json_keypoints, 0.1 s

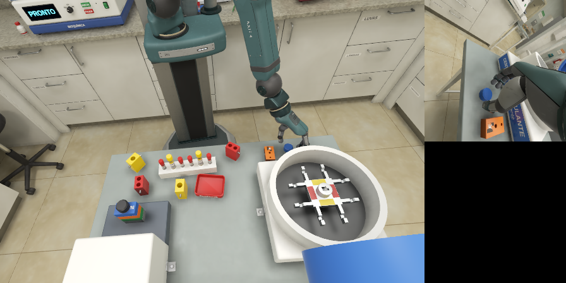R 497 351 42, 9 -8 -99, 69 73 0, 45, tips 15 17 125, 24 77 125, 7 77 125. Base. Camera 900 64 669, -60 2 -80, 15 99 -8
{"arm": {"points": [487.2, 360.2, 160.9, 475.1, 326.8, 41.8, 519.7, 374.2, 41.8], "thumb": [15.3, 16.8, 124.5], "index": [23.8, 76.8, 125.3], "middle": [6.5, 77.1, 125.1]}, "base": [0.0, 0.0, 0.000]}

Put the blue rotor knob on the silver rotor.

{"arm": {"points": [486.9, 360.4, 144.2, 477.2, 329.6, 25.0, 517.2, 372.1, 25.1], "thumb": [15.3, 20.7, 124.5], "index": [23.8, 73.8, 125.3], "middle": [6.5, 74.2, 125.1]}}
